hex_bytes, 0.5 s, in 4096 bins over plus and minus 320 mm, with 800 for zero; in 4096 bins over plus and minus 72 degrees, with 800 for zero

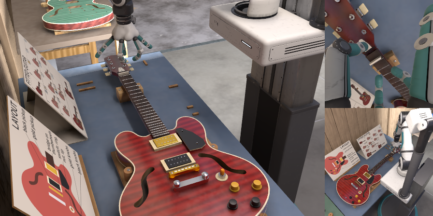R -160 663 1341, 0 100 1, 36 1 -93, 62, tips 0 -48 147, 109 -36 132, 20 28 137, -21 28 137, -113 -37 129. Base. Camera 802, -2 56 83, 100 3 0

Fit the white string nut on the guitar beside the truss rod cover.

7CC82A80E800800800CD180086D7AE8008008007DA7C47FA8247CC7FA800800800800800800
